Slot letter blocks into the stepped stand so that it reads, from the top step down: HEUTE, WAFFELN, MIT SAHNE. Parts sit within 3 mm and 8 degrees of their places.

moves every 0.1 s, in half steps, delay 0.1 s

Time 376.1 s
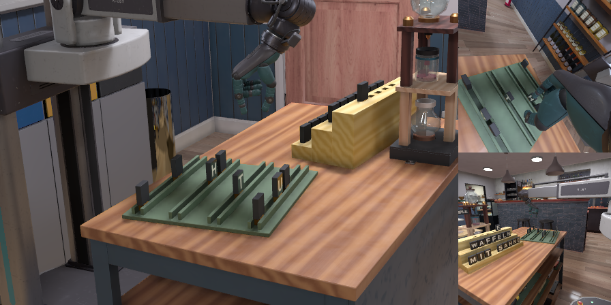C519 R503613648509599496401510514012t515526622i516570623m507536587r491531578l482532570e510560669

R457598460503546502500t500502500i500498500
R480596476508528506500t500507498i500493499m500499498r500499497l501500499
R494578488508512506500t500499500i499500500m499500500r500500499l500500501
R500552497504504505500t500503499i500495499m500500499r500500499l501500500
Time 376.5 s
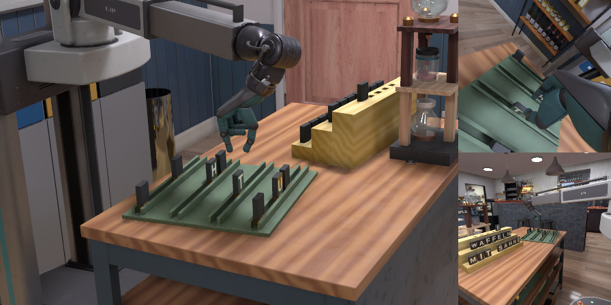C519 R497633642505600498407506537005t516530621i515565623m506536586r491531577l482532569e506578656

R500526500t500497501i500502500m500501501r500500501l500501502
R500508500
R500502500m500500501
hold
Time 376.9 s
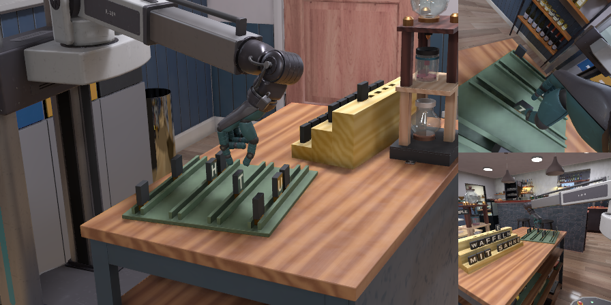C519 R497636642504600498407505537009t515528622i515567623m506536587r491531579l482532571e506581656

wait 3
R502500501
hold
R502500501
hold
hold
R501508498
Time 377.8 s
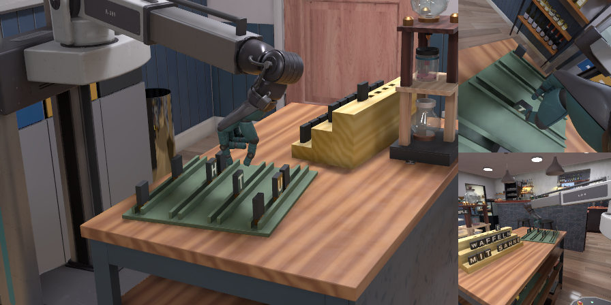C519 R497636643504600498407505537009t515528622i515567623m506536587r491531579l482532571e506581656

R501516498t500502500i500502500
R501528498t500505500i500499500
R502534501i500499500
R502530501t500504500i500499500
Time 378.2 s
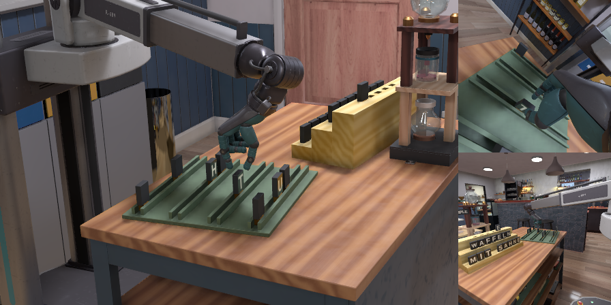C519 R497641643504600498407504537006t516531622i515567623m506536587r491531579l482532571e507586656

R500520500t500504500i500499500
R500512500
Rt500503500
Rt499503500i500499500
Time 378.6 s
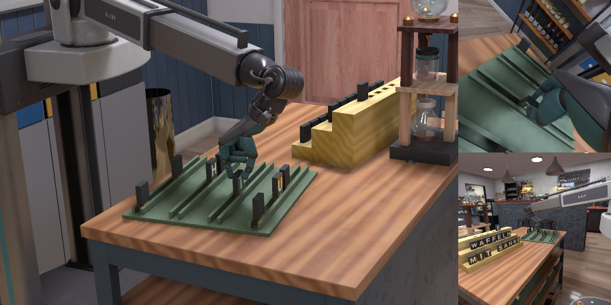C519 R497645643504600498407505537001t516535622i515566623m506536587r491531579l482532571e507588656

Rt499503500
Rt500503500i500499500
Rt500503500i500498500
Rt500503500
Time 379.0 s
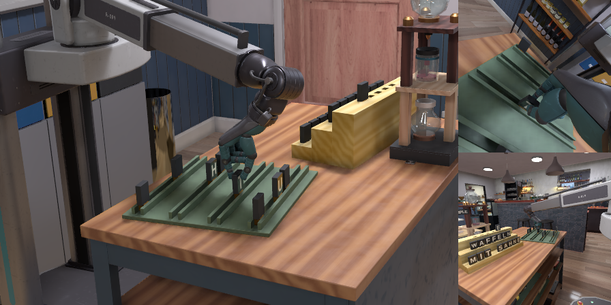C519 R497644643504600498407505537000t515538622i515565623m506536587r491531579l482532571e507588656

Rt500504500i500497500
Rt500502499r500500499
Rt501508496i501492498m500499497r500499497l501499498
Rt502514494i502487497m500498496r500499496l501499496
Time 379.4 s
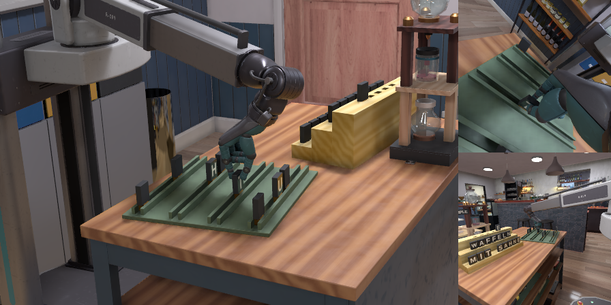C519 R497644643504600498407505537000t515539622i516563622m506536586r491531578l482532570e507588656

Rt502515494i502486497m500498496r500499496l502499496
Rt501514494i502487497m500498496r500499496l502500496
R501496498m500498496r500499496l502500496
R501490498m500498496r500499496l501499496
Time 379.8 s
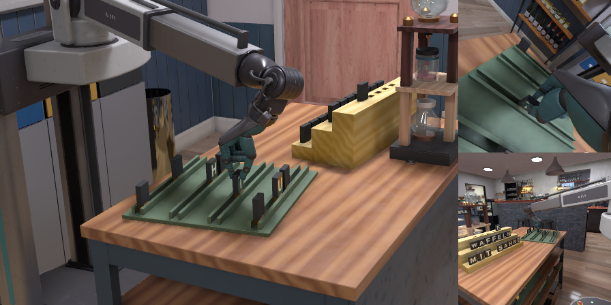C519 R497644643504600498407505537000t515539622i516562622m506535583r492530574l483531564e507588656

R500474500m500498496r500499496l501499496
R502454501i502489497m500499496r500499496l500499496
R505426506498494496500m500499496r500499496
R515404513496484495500m501499496r500499496l500500498
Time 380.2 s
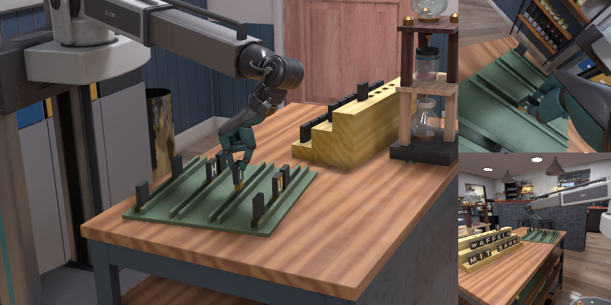C519 R498635643505600498407506536000t515539622i516562622m506533579r492528569l483530559e507579657

R530384531495468497500m501499496r500500496l500501498
R550372547496450499500t502514494m500499496r500500496
R572374568498432503500m500499496
R590384580501418508500m500499496r500500497
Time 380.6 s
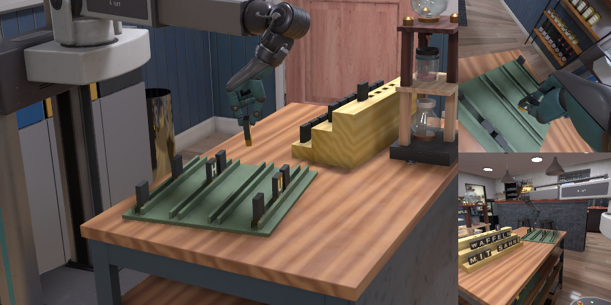C519 R508609653507600497400508502000t515539622i516562622m507532574r492528566l483531557e514557675

R597406588501412508500
R602428591501408506500m500500497r500501498
R603456594499406504500
R603478594498404503500
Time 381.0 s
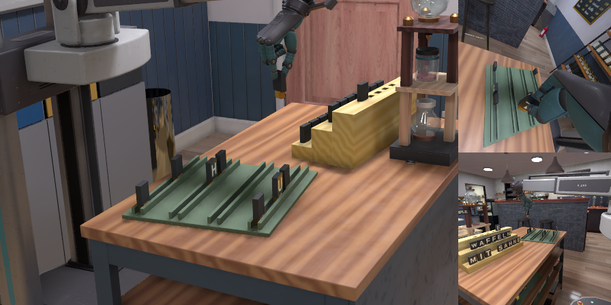C519 R528593672502600501420503440000t515539622i516562622m507532571r492529564l483531557e526544704

R603492594499402502500
R603498594500404500500
R601502593498406499500
R601502593498404499500
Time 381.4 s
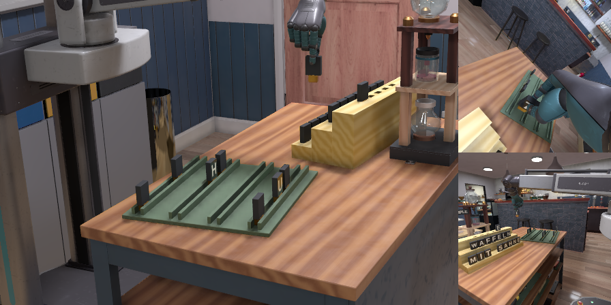C519 R550592692500600501478501402000t515539622i516562622m507532570r492529564l483531557e529543729

R600502591500404497500
R600502591500404497500
R596504589500408497500
R593512584500414497500
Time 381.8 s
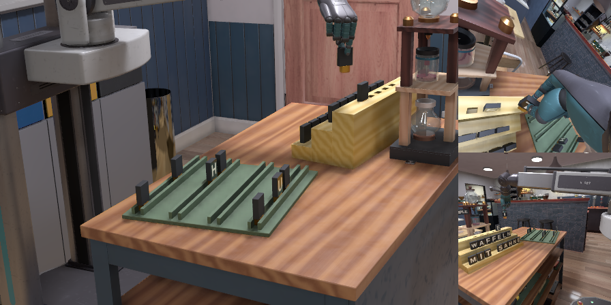C519 R570592712499600500546500411000t515539622i516562622m507532570r492529564l483531557e531544743

R575534567501428496500
R556558549501446496500
R535574530502466497500
R518576513502482497500
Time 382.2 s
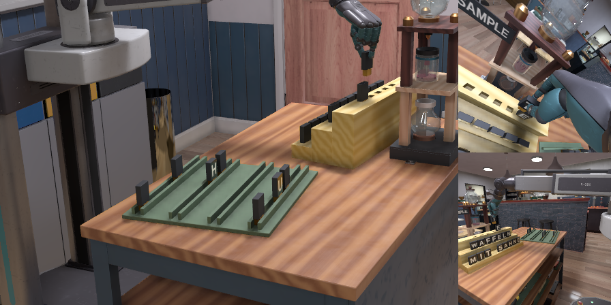C519 R583602724500600499578499437000t515539622i516562622m507532570r492529564l483531557e535553746

R508558503
R501532498
R500512497
R500504497t503514494
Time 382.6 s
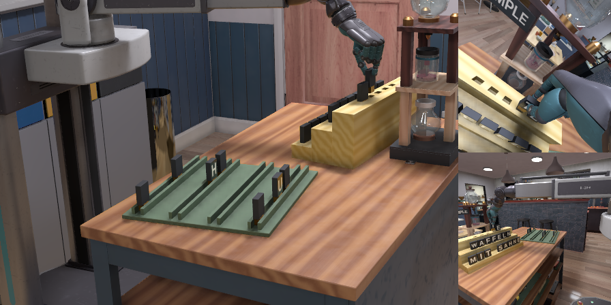C519 R584610725501600500579499439000t515539622i516562622m507532570r492529564l483531557e535560745

hold
hold
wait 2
R500500497
R498500496
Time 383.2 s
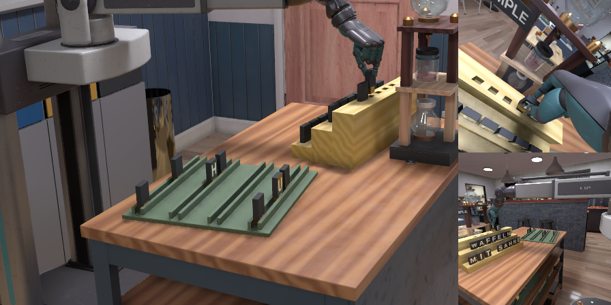C519 R584611724501600500579499439000t516539622i516562622m507532570r492529564l483531557e535560745

hold
R500500497
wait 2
R500502497
R501504498
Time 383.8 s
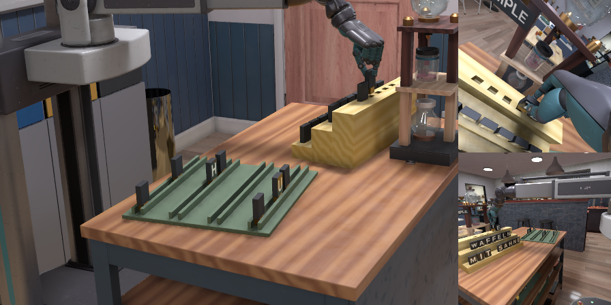C519 R584611724501600500579499439000t516539622i516562622m507532570r492529564l483531557e534560745

R501506498
R501510498
R500512497
R500512497
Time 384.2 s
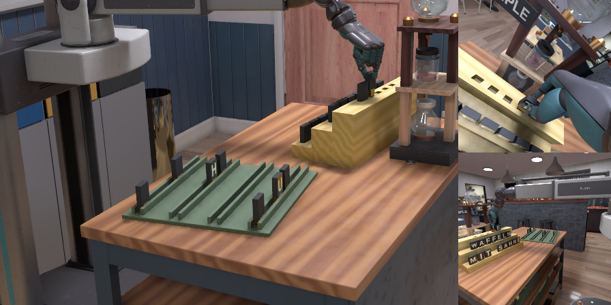C519 R584613724501600500579499439000t516539622i516562622m507532570r492529564l483531557e535562745

R500510497
R500510500
R500510500
R500512497
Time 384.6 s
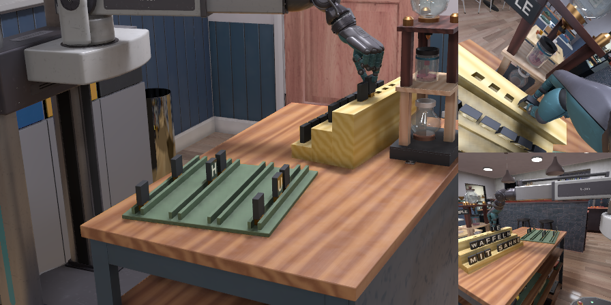C519 R584615724501600500579499439000t516539622i516562622m507532570r492529564l483531557e535564745

R500512497
R500512497
R501510498
R500500497
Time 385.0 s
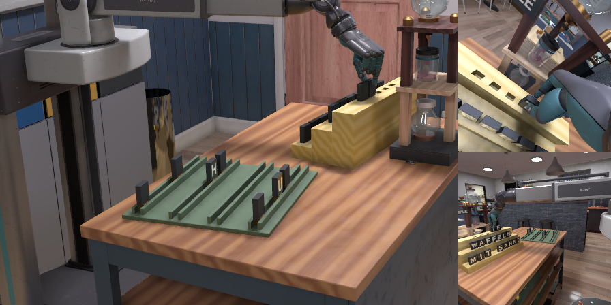C519 R584617724501600500579499439000t516539621i516562622m507532570r492529564l483531557e535566745

hold
hold
hold
R500500500
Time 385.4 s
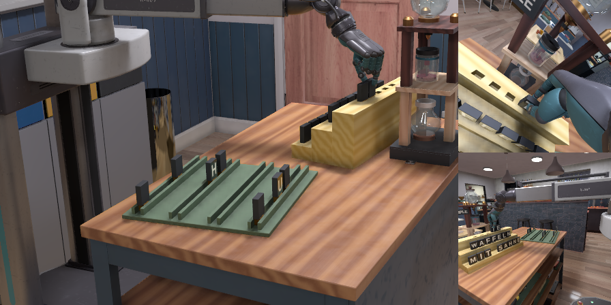C519 R584617724501600500579499439000t516539621i516562622m507532570r492529564l483531557e535565745

hold
Rt502513495i501490498
Rt501506498i500495499r500500499
Rt500499500i500501500r500500501
Rr499500500
